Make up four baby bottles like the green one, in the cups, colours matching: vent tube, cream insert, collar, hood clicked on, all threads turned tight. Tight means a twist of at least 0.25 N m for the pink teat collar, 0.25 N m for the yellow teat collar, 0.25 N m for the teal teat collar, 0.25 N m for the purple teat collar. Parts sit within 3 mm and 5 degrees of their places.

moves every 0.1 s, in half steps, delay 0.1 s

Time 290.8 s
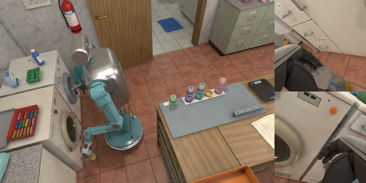C550 R321828537498596471400500509062t515508624i521585626m504585625e408768587 L359854390501600500538500593044t515484624i521425625m504426625e438780414

R472422475472500504500 L461394503500526500500e508486456
R471422473472500504500 L461394503500526500500e498486452
R471422471473498502500 L459394504500526500500e488488453
R472424471473498502500 L460394506500526500500e481488456
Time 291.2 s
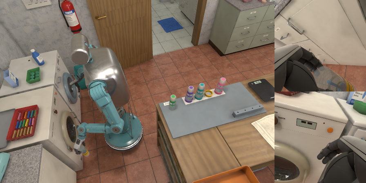C550 R314808530496587450400500508062t515508624i521585626m504585625e402766593 L350828391501600499557500582044t515484624i521425625m504426625e438777404

R471426471472498504500 L461394508500526500500
R472426469472498504500 L461396510500526500500
R471426467471498502500 L461396510500526500500
R469428467471498502500 L459396510500526500500
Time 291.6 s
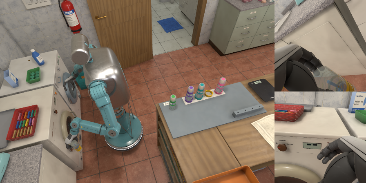C550 R308792522496574433400500507062t515508624i521585626m504585625e395766595 L341805393500600499572500569044t515484624i521425625m504426625e430775396

R469428465471498502500 L457396511500526500500e436484461
R471428465473498502500 L458396514502526499500
R470428463473498502500 L458396514502526499500
R470430461471498502500 L458398514500526500500
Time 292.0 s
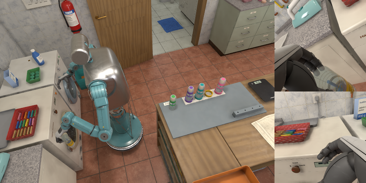C550 R302776514496559420400500505062t515508624i521585626m504585625e386768594 L332783396500600499584500554044t515484624i521425625m504426625e415772389

R468432462471500502500 L457398517500526500500
R469432459471500502500 L456398519500526500500t503477495i499514497m501508497
R468432457471498502500 L456398519500526500500e407448476
R468434457473498502500 L456398521501526502500e417426458
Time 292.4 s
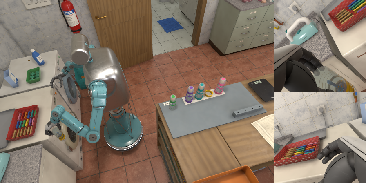C550 R296762506496544410400500504062t515508624i521585626m504585625e377771588 L324764400500600499592500539044t516484624i521425625m504426625e395764385

R468436457473498502500 L456398519502526499500e426410453
R468436455471498502500 L456400521502526499500e434400459
R467434453471500502500 L455400524501526502500e440396466
R469436453473500502500 L455400524501526502500e446396474
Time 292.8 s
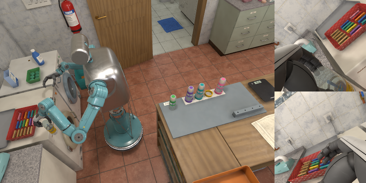C550 R289747495497524403400500503062t515508624i521585626m504585625e366775577 L315742405500600499598500520044t516484624i521425625m505426625e380743376

R469438453473498502500 L453398524502526501500e452394485
R469440453473498502500 L453398524502524501500e458392494
R473446458475498501500 L457406525501520502500e468396497
R477454465479500500500 L463418522501516502500e476404503
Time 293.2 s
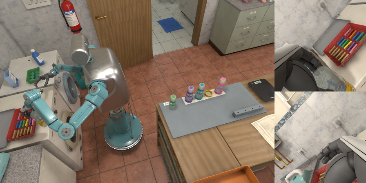C550 R283734485498505400400499501062t515508624i521585626m504585625e357776565 L305721410500600499600500502044t516484624i521425625m505426625e371720374

R482466474 L471436515501510502500e487426504
R489476483496500501500 L483454511
R493488492498500501500 L492478507
L496492501t501477496
